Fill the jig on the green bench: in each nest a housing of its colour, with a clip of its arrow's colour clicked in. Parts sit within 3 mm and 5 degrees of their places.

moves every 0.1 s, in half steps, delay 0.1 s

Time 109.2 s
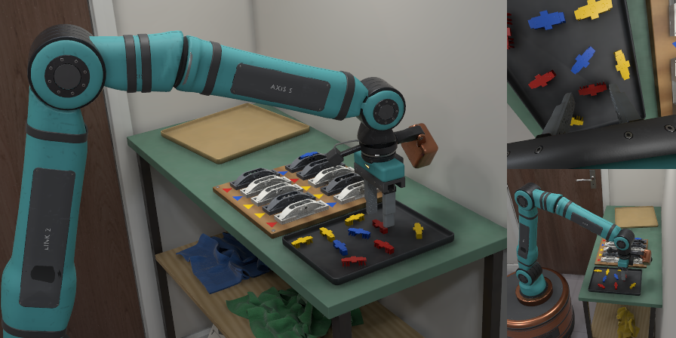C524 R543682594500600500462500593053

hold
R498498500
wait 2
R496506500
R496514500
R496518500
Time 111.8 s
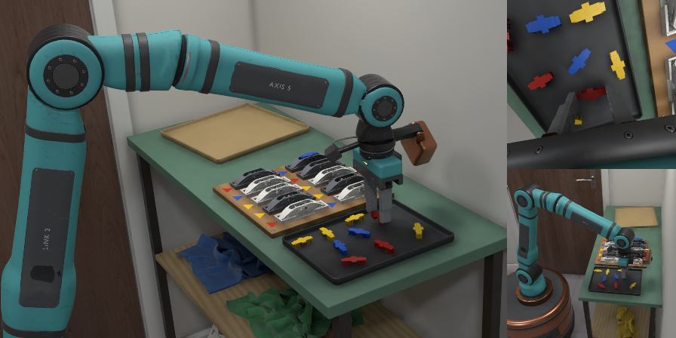C524 R542679595500600500466500594043

R431446569500552500500
R416466584500560500500
R404480597500564500500
R395492607500568500500
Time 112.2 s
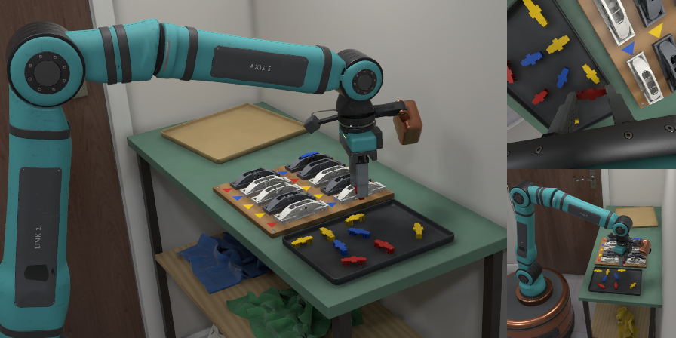C524 R533670605500600500491500600043

R387496613500570500500
R381498618500572500500
R382498620502572500500
R382498620502572500500
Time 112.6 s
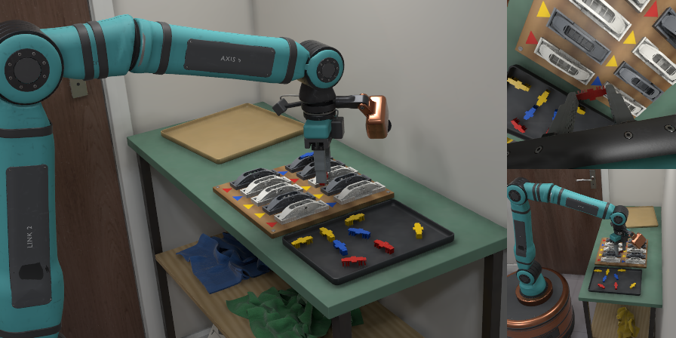C524 R516669622501600499528500596043

R385500616502572502500
R391508609502570502500
R399514601502566502500
R410524590502560502500
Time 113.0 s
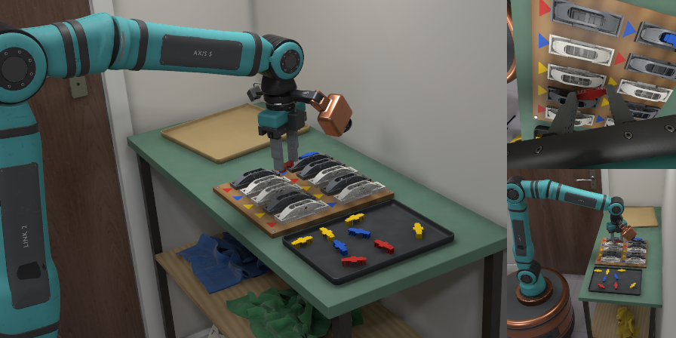C524 R498670641501600500563500578043

R424526578500554502500
R441524559500544502500
R458518542500532500500
R475512523502520500500
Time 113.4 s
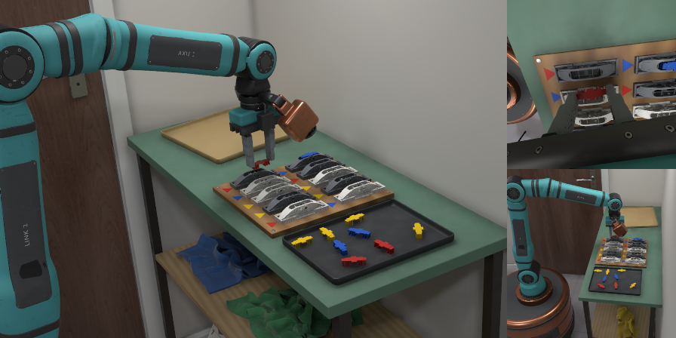C524 R485674654500600500584500555043

R486504511
hold
hold
hold
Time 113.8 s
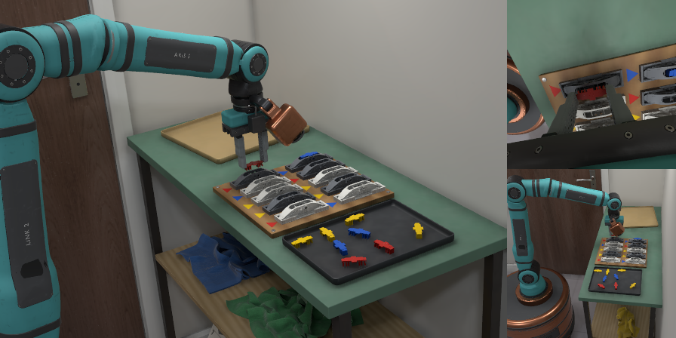C524 R482675657500600500588500547043

hold
hold
R500498498
R500498496
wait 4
R500504498
R500510498
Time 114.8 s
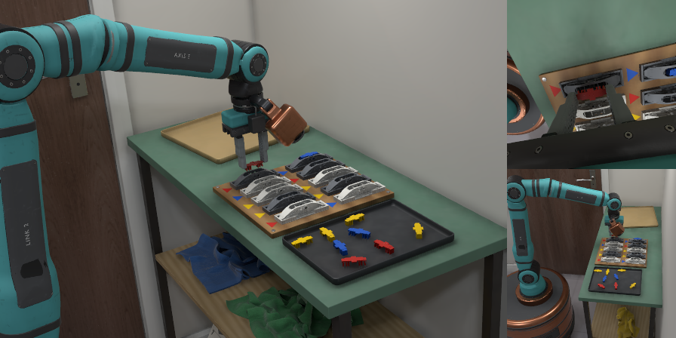C524 R482675657500600500588500547043

R500516498
R498518498500498500500
R498516498
R498512498
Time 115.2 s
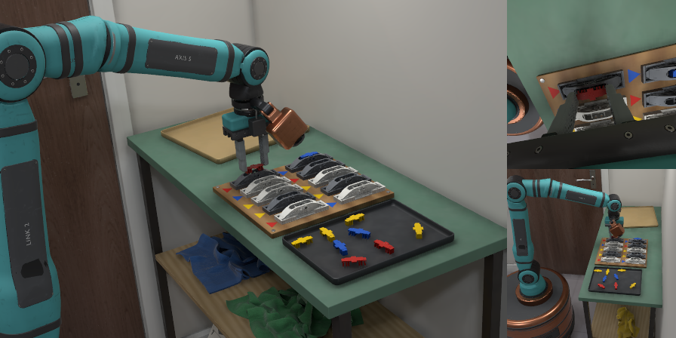C524 R482678657500600500588500548043

R500506498500500500500
hold
hold
hold
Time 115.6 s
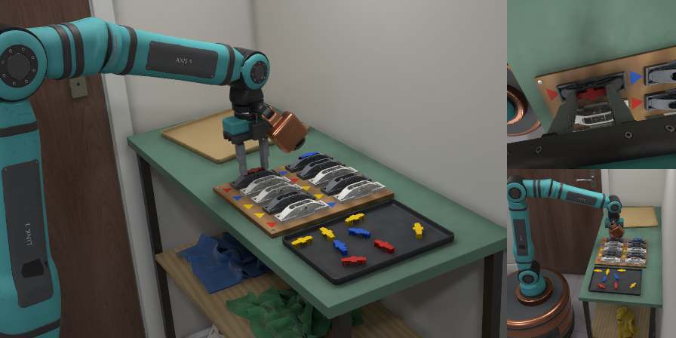C524 R482679657500600500588500548043

R498516498
R498530498
R498532498
R498528498
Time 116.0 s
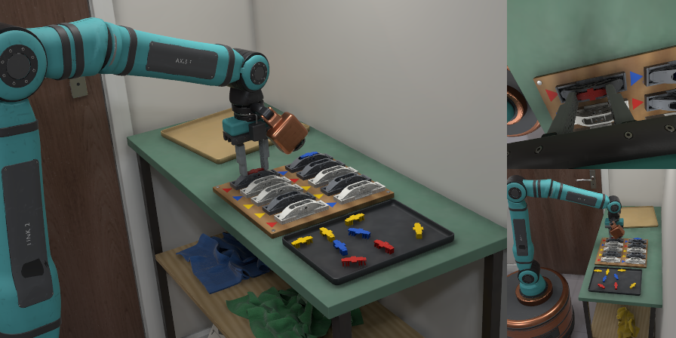C524 R482680657501600500588499548043

R498510498
R498492498
R498488498
hold
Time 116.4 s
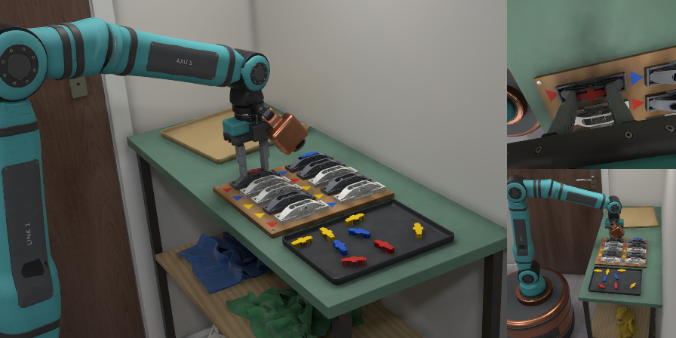C524 R482680657500600500588500548043

R498488498
hold
hold
hold
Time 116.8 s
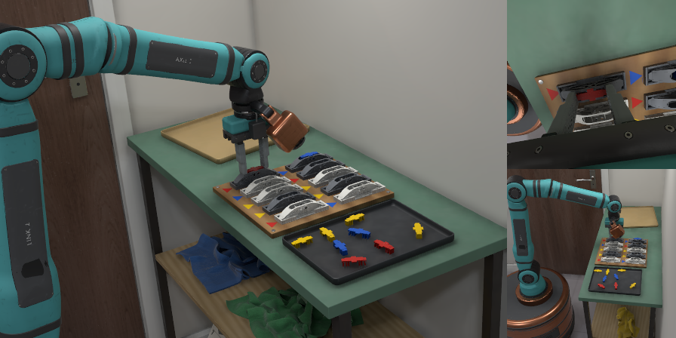C524 R482679657500600500588500548043

hold
R500500498
R500504498
R500506498
R498506498500500500510
R498502498
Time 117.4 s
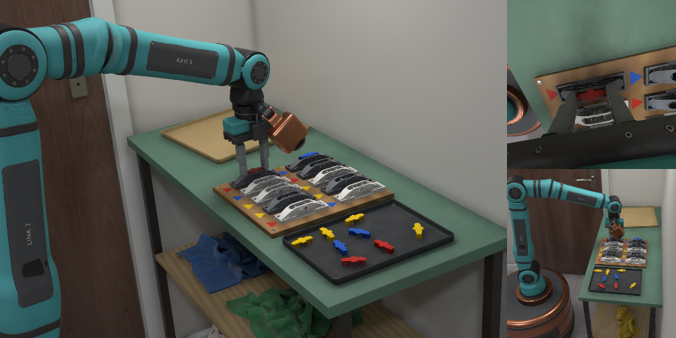C524 R482680657500600500588500548043

hold
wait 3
R502484496500504500500
R506472490500508500500
R515462475500516500500
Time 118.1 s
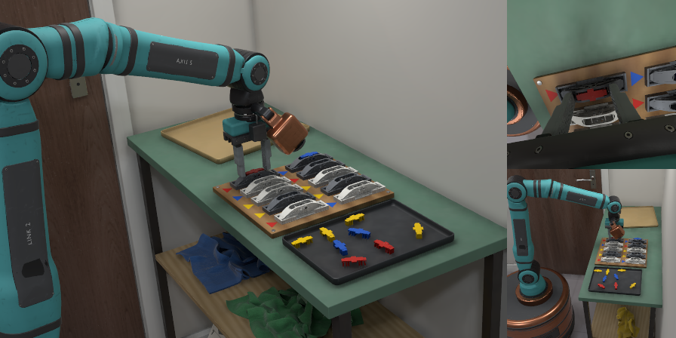C524 R482680657500600500588500548053

R526462459500526500500
R541468440500536500500
R554474421500544500500
R568482405500550500500
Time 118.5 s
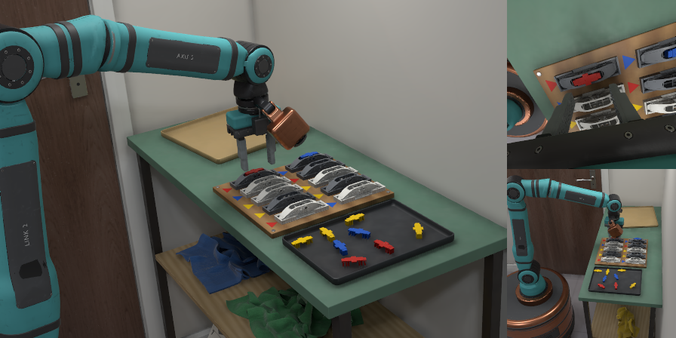C524 R486675652500600500593500537053

R579488390500556500500
R588494378500558500500
R594496367498562500500
R597498359498562498500
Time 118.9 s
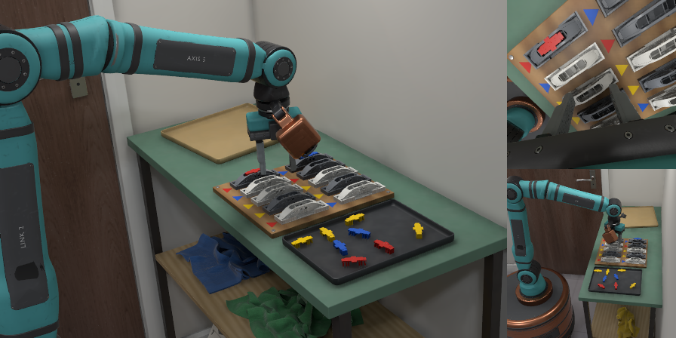C524 R497673636499600501600501509053

R601498355498564498500
R603498353498564498500
R603500355498564500500
R601500359498564500500
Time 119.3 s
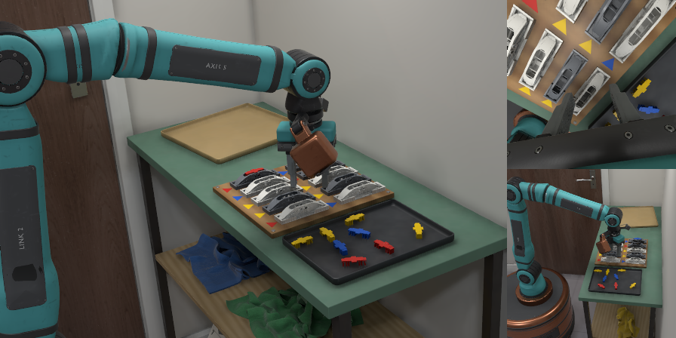C524 R513672614500600501597500475053

R596504363498562500500
R590514372498560498500
R582526382498556498500
R573536396498550498500
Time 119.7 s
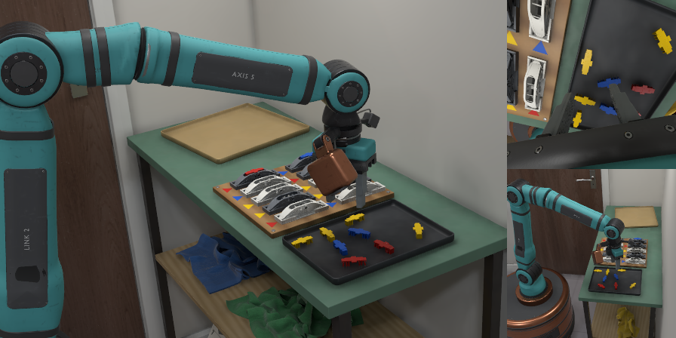C524 R529673593499600501583501444053

R562542413498546500500
R547538434500536500500
R534532452500528500500
R519518471
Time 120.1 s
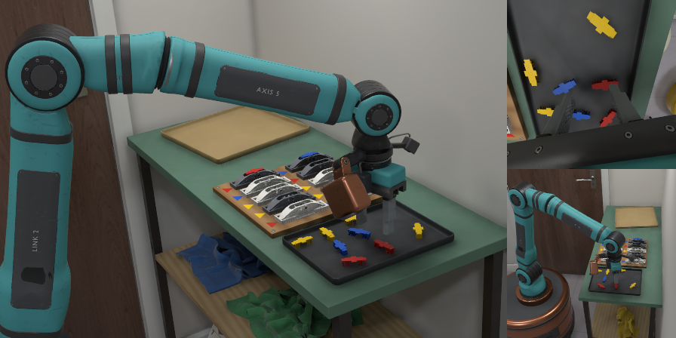C524 R539680578499600500566501425053

hold
hold
hold
hold
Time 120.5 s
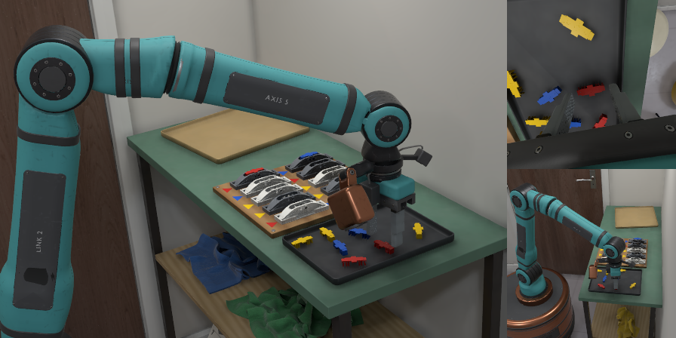C524 R542682574500600500560501420053

hold
hold
R496496504
hold
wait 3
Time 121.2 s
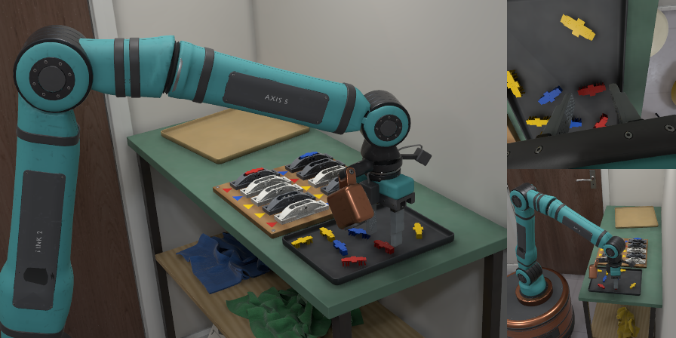C524 R542682575500600500560500420053

R498506500
R498514500
R498520500
R498518500
hold
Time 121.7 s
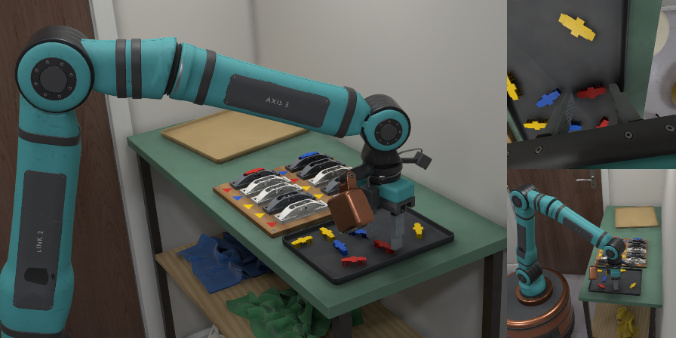C524 R542684575500600500560500420053

hold
hold
R498498500500500500460
R498498500500500500460
R498498500500500500460
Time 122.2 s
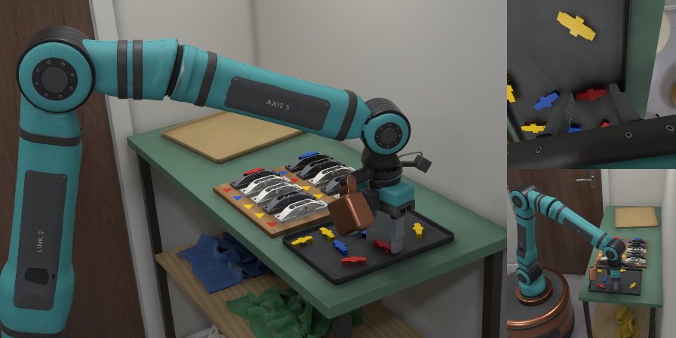C524 R542686575500600500560500420053

R498498500500500500490
R498498500500500498490
R498498502500500498490
hold
hold
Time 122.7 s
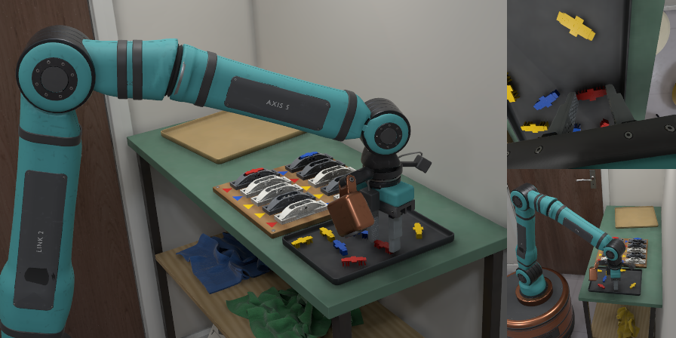C524 R542686575500600500560500420043

R498498500
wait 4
R496470504498498500500
R494442510498492500500
R489420529500482500500
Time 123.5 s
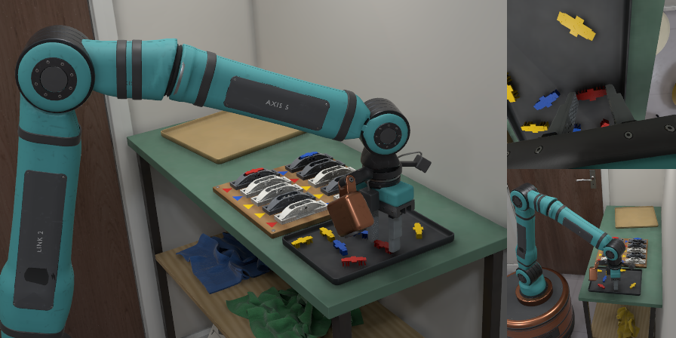C524 R542685575500600500560500420043

R484418551500470500500
R480432577500458500500
R473448599500450500500
R468466620500442500500
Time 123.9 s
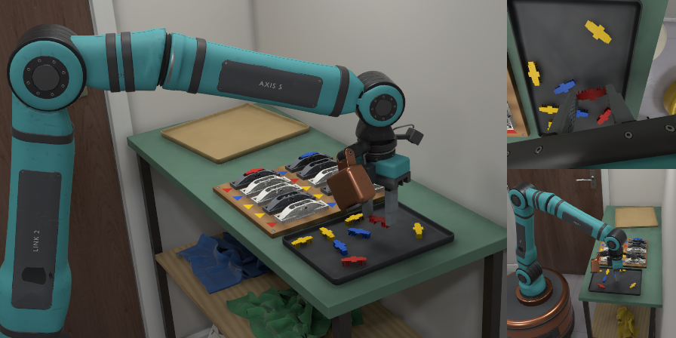C524 R540673581500600500570500429043

R462480636500438500500
R459490652502434500500
R456496662502432500500
R454496668502430500500
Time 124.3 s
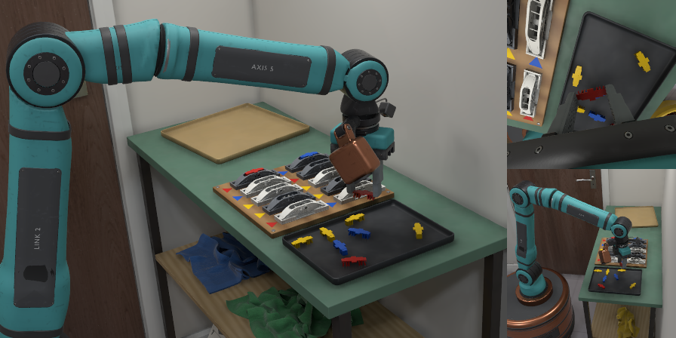C524 R535669601500600499589500455043

R454498670502430500500
R454498668502430500500
R456502664502432500500
R457510656502434500500
